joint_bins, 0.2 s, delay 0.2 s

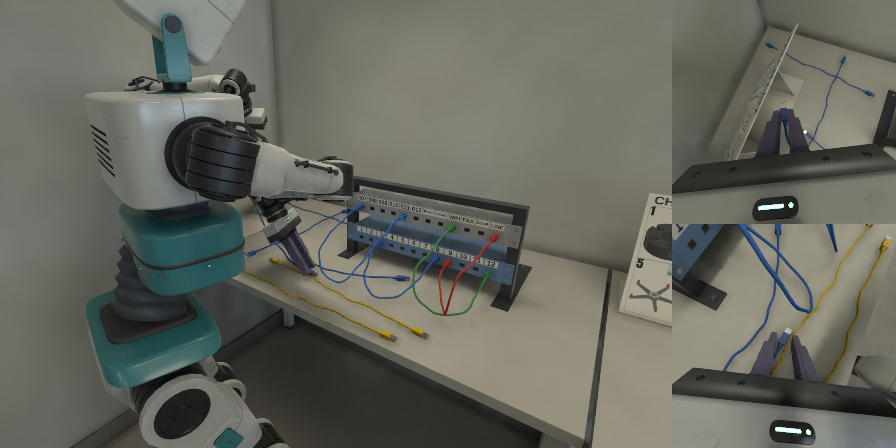R joints 72 -16 -106 79 -118 103 -25, 376 45 22, 28 -41 -87, -83 -56 -1, 27. L joints 131 75 -113 130 -101 100 -85, 410 397 290, 35 36 -87, 71 -71 -1, 13. Torso joints 342. Base. Camera -152 -754 530, 58 73 -36, 78 -62 0

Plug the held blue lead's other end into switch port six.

128 128 128 128 128 128 128 0 128 128 128 128 128 128 128 0 128 128 128 128
